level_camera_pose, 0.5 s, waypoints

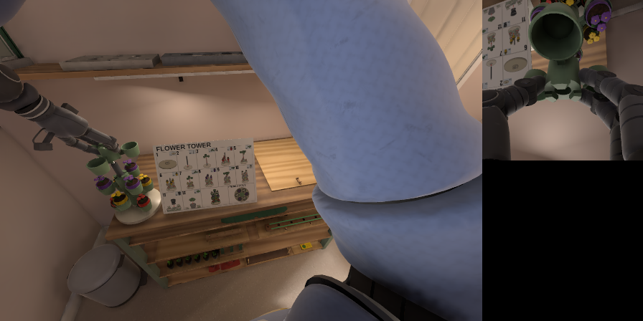R -450 316 453, 8 89 45, -98 0 17, 40, tips 0 -32 177, 15 30 178, -15 30 178. Base. Head -25 39. Camera 648, 0 63 77, 100 0 0
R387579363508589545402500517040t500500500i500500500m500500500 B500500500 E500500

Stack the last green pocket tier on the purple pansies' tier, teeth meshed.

R385586363508588547401501516024t500507498i500496499m500496499 B500500501 E501500
